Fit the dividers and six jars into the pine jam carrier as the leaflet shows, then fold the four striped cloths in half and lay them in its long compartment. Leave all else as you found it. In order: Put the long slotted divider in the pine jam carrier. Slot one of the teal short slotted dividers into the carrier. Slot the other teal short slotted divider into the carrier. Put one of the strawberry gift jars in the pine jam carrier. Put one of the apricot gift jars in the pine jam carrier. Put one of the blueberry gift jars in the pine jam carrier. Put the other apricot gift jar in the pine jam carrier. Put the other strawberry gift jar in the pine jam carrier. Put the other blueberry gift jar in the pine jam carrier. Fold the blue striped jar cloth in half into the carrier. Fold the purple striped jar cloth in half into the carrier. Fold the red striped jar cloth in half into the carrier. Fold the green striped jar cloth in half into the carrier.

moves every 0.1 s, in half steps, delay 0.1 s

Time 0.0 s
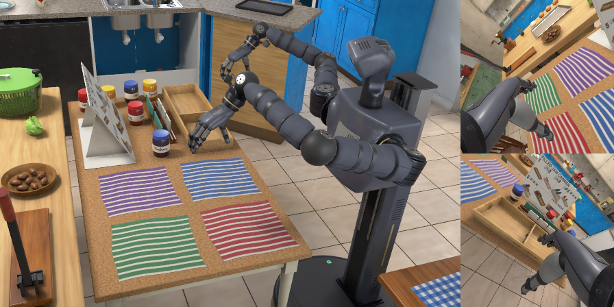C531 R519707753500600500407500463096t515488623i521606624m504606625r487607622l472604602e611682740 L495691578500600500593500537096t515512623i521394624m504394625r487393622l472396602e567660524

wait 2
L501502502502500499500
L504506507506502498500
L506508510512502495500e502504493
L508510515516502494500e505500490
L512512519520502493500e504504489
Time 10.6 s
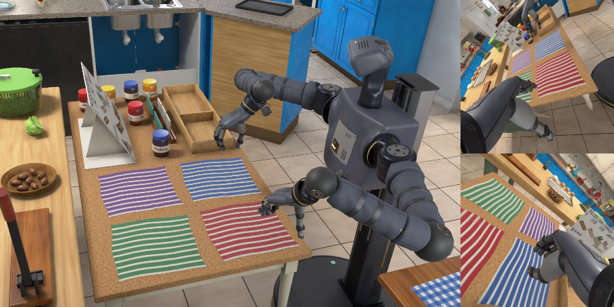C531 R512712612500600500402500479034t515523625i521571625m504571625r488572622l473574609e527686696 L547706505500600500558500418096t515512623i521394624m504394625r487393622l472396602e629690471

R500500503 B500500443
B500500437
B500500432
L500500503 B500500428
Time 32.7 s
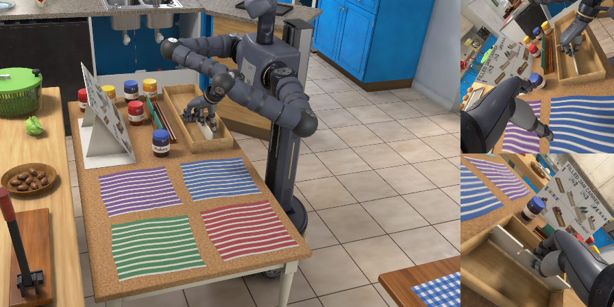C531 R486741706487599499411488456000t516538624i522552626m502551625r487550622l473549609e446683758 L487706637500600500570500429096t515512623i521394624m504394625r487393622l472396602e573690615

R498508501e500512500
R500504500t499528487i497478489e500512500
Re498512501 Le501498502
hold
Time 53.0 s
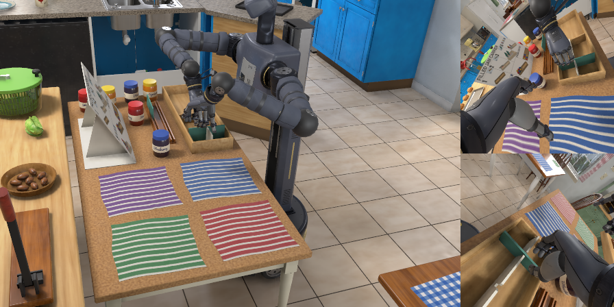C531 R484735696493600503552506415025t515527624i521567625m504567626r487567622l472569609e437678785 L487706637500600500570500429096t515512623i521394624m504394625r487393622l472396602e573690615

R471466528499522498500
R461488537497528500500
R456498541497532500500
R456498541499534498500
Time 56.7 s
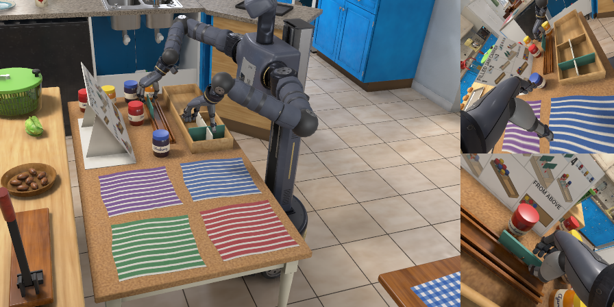C531 R421743756497600498410497456024t515527624i521566625m504567626r487567622l472569609e450682848 L487706637500600500570500429096t515512623i521394624m504394625r487393622l472396602e573690615

hold
Rt500504500i500495500m500494500r500495500l501494500
Rt500504500i500495500m500494500r500495500l501494500
Rt500504500i500495500m500494500r500495500l500494500
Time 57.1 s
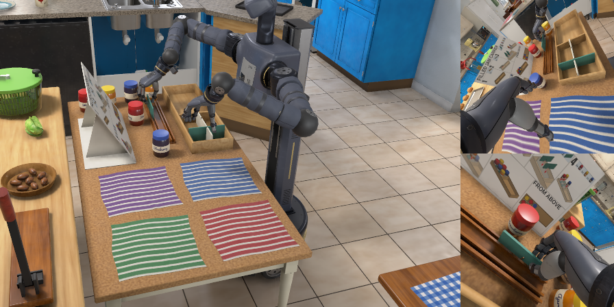C531 R421743756497600498410497456014t515531624i521561625m504560626r487561622l472562610e450682848 L487706637500600500570500429096t515512623i521394624m504394625r487393622l472396602e573690615

Rt500504500i500495500m500494499r500495500l500494500
Rt500504500i500495500m500494499r500495500l500495500
Rt500504500i500494500r500495500
Rr500496500
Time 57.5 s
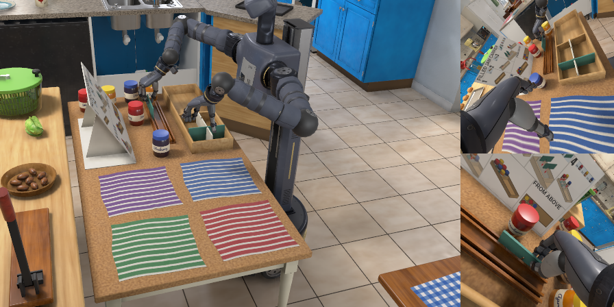C531 R421743756497600498410497456003t515536624i521555626m504552625r487555622l472554610e450682848 L487706637500600500570500429096t515512623i521394624m504394625r487393622l472396602e573690615

Rt500504499i500498499m501500500r500494500l500496500
Rt501509497i500496498m501499499
Rt501512496i500495497m500498499
Rm500497498r501497499
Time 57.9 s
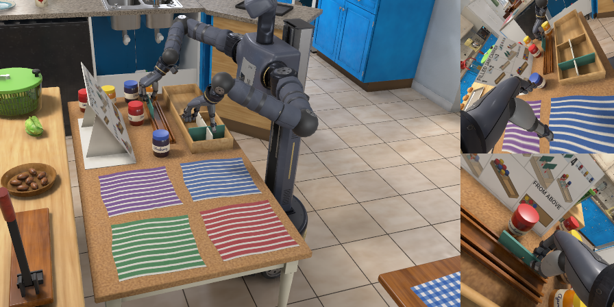C531 R421743756497600498410497456001t515537624i521554626m504552625r487549622l472550610e450682848 L487706637500600500570500429096t515512623i521394624m504394625r487393622l472396602e573690615

Rt501512496i499492497m500496498l500499500
hold
Rm500496499
hold
R500494500
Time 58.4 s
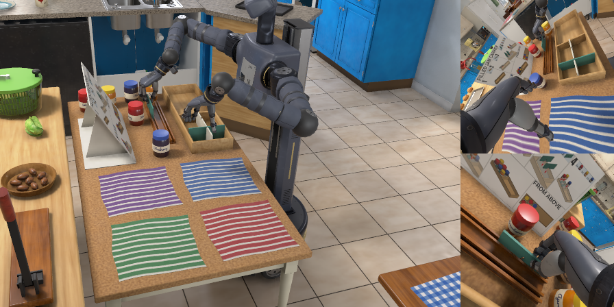C531 R421743756497600498410497456000t515537624i521553625m504551625r487549622l472549610e450682848 L487706637500600500570500429096t515512623i521394624m504394625r487393622l472396602e573690615

R500488500
R500472500
R500456500
R500436500
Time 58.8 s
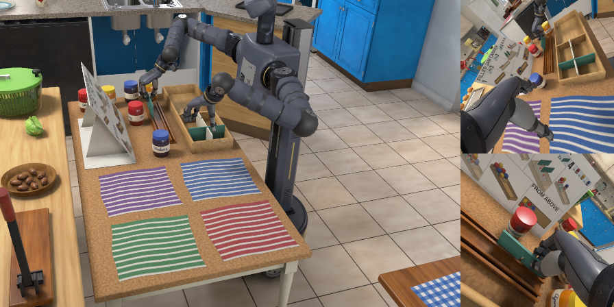C531 R421739756497600498410497456000t516537624i521554626m504551625r488548622l472549610e451682848 L487706637500600500570500429096t515512623i521394624m504394625r487393622l472396602e573690615

R500420500e506470500
R504418499500498500500e507466502
R509426495500494500500e507466502
R518450487500486500500e503480497
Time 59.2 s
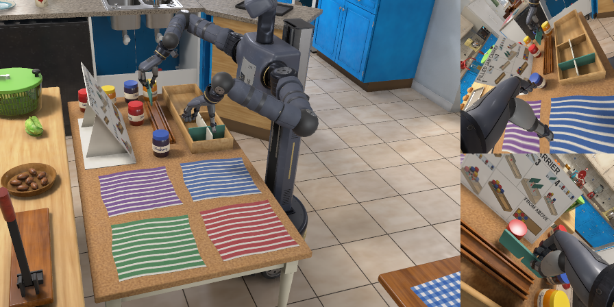C531 R421723755497600498411497455000t516537624i521554626m504551625r488548622l472549610e452676849 L487706637500600500570500429096t515512623i521394624m504394625r487393622l472396602e574689615

R528476478500476500500
R537496473500470500500
R539500471500468500500
R540500473500468500500
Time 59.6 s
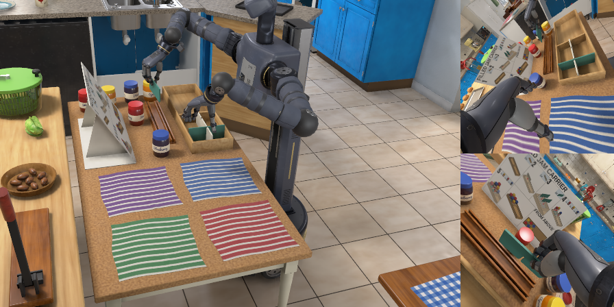C531 R428718751497600498420497439000t516537624i521554626m504551625r488548622l472549610e452673848 L487706637500600500570500429096t515512623i521394624m504394625r487393622l472396602e573690615

R540500473500468500500
R540502470500468500500
R540500470499468498500
R539500471499468498500
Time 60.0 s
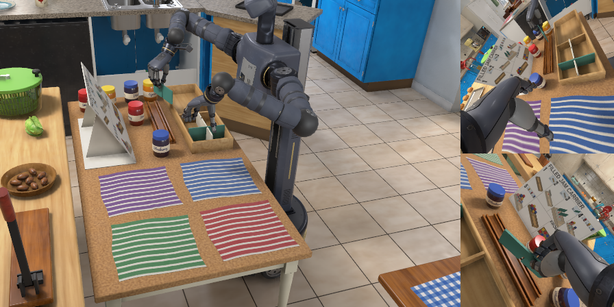C531 R436718744498600498437497422000t516537624i521554626m504551625r488548622l472549610e451673846 L487706637500600500570500429096t515512623i521394624m504394625r487393622l472396602e573690615

R539500471500468500500
R540500473500468500500e491492484
R540500473500468500500e491490481
R539500471500470500500t500512496
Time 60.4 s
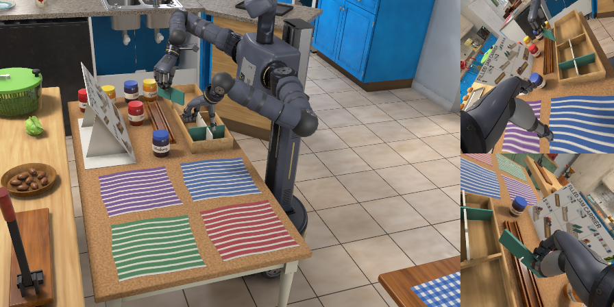C531 R445718738499600497458497409000t516537624i521554626m504551625r488548622l472549610e449673843 L487706637500600500570500429096t515512623i521394624m504394625r487393622l472396602e573690615

R539500471500470500500
R539500471499468498500
R539500471499468498500
R539500471500468500500
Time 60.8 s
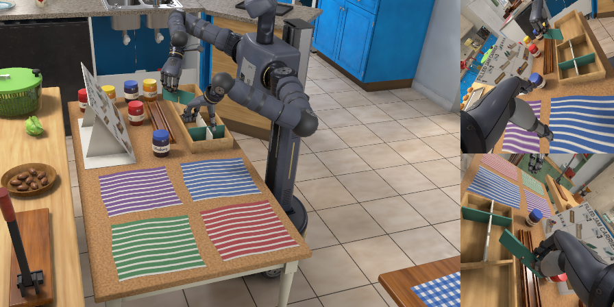C531 R453719732500600497480497402000t516537624i521554626m504551625r488548622l472549610e446672838 L487706637500600500570500429096t515512623i521394624m504394625r487393622l472396602e573690615

R540500473500468500500
R542500471499468498500
R540498470499470498500
R539498471500470500500e487492461
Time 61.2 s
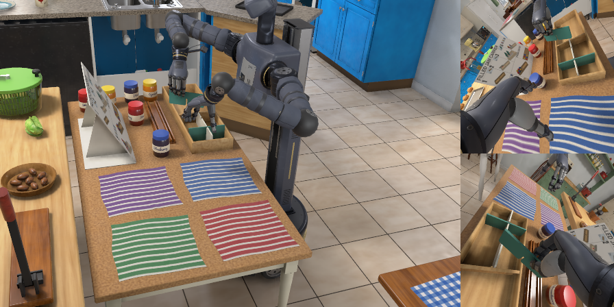C531 R462718726501600496504496400000t516537624i521554626m504551625r488548622l472549610e443672831 L487706637500600500570500429096t515512623i521394624m504394625r487393622l472396602e573690615

R539500471500468500500
R539500471500468500500
R539500471500468500500
R540502473500470500500
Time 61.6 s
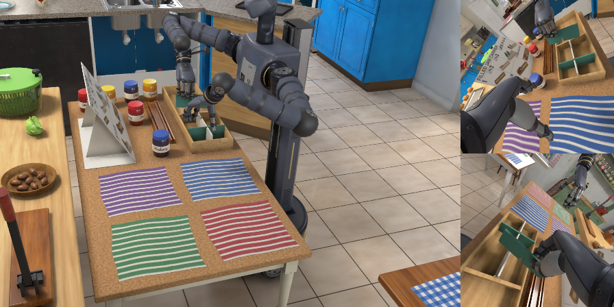C531 R470718719501600497527497404000t516537624i521554626m504551625r488548622l472549610e440671821 L487706637500600500570500429096t515512623i521394624m504394625r487393622l472396602e573690615

R537504473499470498500
R528516481499476498500
R515532490500488500500
R506536498
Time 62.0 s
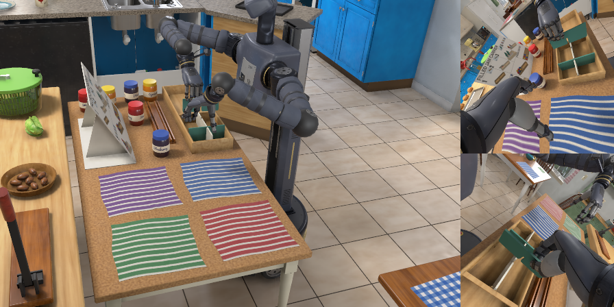C531 R477721714502600497545496411000t516537624i521554626m504551625r488548622l472549610e437674812 L487706637500600500570500429096t515512623i521394624m504394625r487393622l472396602e573690615

R501528502e499508498
R500514500e498504504
R500504500e500498503
Rt499511496i500493498r500499499
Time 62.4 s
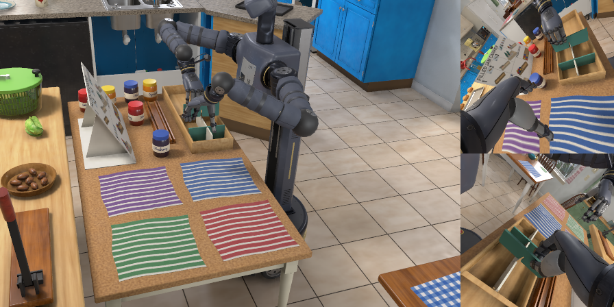C531 R478726714502600497545496411000t516537624i521554626m504551625r488548622l472549610e436676811 L487706637500600500570500429096t515512623i521394624m504394625r487393622l472396602e573690615

hold
hold
R500500500
R500500500500498500500
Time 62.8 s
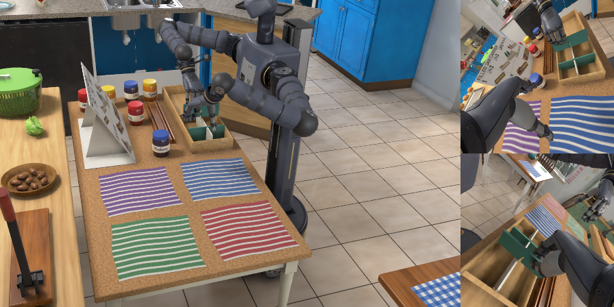C531 R478726714502600497545496411000t515537624i521554626m504551625r487548622l472549610e437676811 L487706637500600500570500429096t515512623i521394624m504394625r487393622l472396602e573690615

R500502500
R500502500500496500500
R501504502500496500500
R501504502500494500500
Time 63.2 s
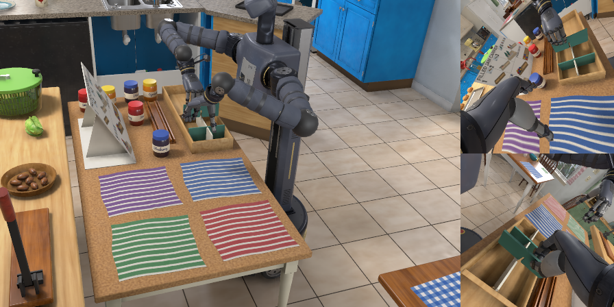C531 R478726714502600497547496412000t515537624i521553626m504551625r487548622l472549610e436677811 L487706637500600500570500429096t515512623i521394624m504394625r487393622l472396602e573690615

R501506502500494500500t499512496i499493497r500499500
R501506502500494500500
R503510500501494502500
R502514499
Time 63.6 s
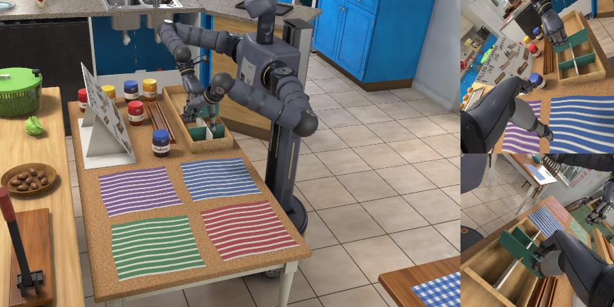C531 R478728714502600497551496414000t515537624i521553626m504551625r487548622l472549610e436678810 L487706637500600500570500429096t515512623i521394624m504394625r487393622l472396602e573690615

R500518500
R500518500
R500518500
R501520502
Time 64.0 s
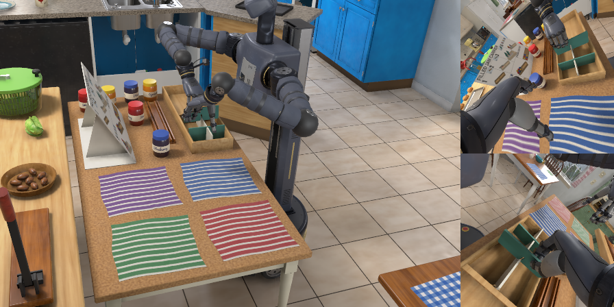C531 R478731714501600498552497415000t515537624i521553626m504551625r487548622l472549610e436680809 L487706637500600500570500429096t515512623i521394624m504394625r487393622l472396602e573690615

R500520500
R500520500
R500518500
R500514500
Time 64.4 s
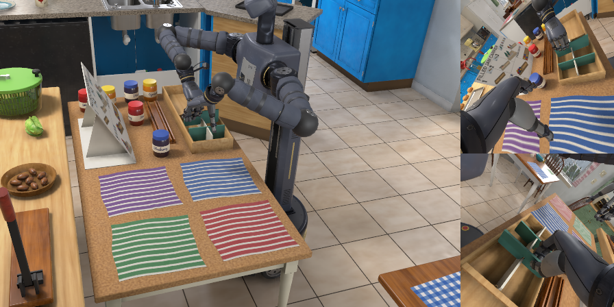C531 R478736714502600498552497414000t515537624i521553626m504551625r487548622l472549610e436682809 L487706637500600500570500429096t515512623i521394624m504394625r487393622l472396602e573690615

R500508500
R500506500
hold
hold
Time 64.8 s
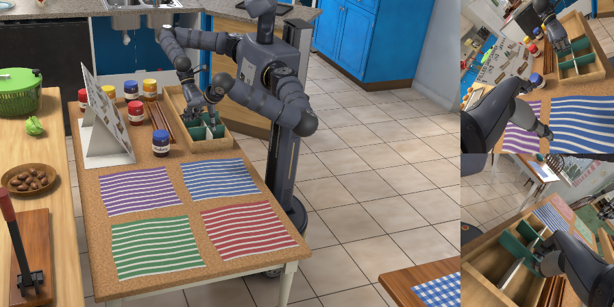C531 R478738714502600498552497414000t515537624i521554626m504551625r487548622l472549610e436684809 L487706637500600500570500429096t515512623i521394624m504394625r487393622l472396602e573690615

hold
R500502500
R500504500
R501508502499502498500
R501512502
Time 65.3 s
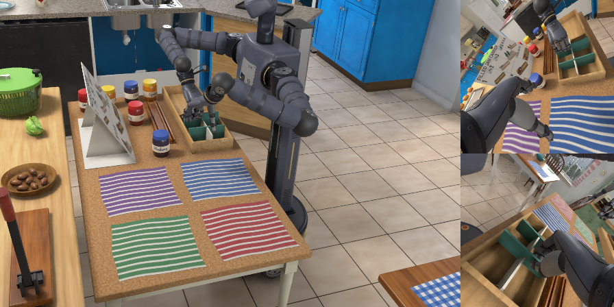C531 R478738714502600497552497414000t515537624i521553626m504551625r487548622l472549610e435684809 L487706637500600500570500429096t515512623i521394624m504394625r487393622l472396602e573690615

R500516503500502500500e500500503
R500518500498502501500
R500516500498502501500
R501514502
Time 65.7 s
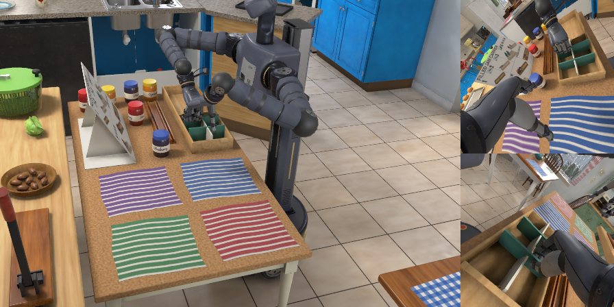C531 R478742714501600496550496414000t515537624i521554626m504551625r487548622l472549610e435685809 L487706637500600500570500429096t515512623i521394624m504394625r487393622l472396602e573690615

R498510501500502500500
R500506500
hold
hold
